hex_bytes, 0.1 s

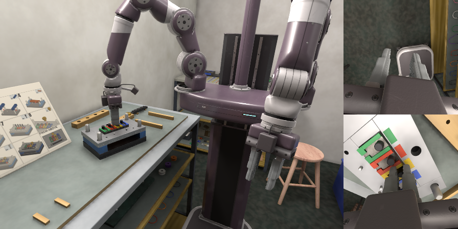R -226 355 808, 0 100 1, -39 -1 92, 11. L 218 313 403, -15 98 -16, -72 0 70, 36. Base. Camera 462, 1 36 93, 100 -3 0

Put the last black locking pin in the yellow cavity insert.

8078037DD8167F27FBC7E8058048038008008009CC800800800
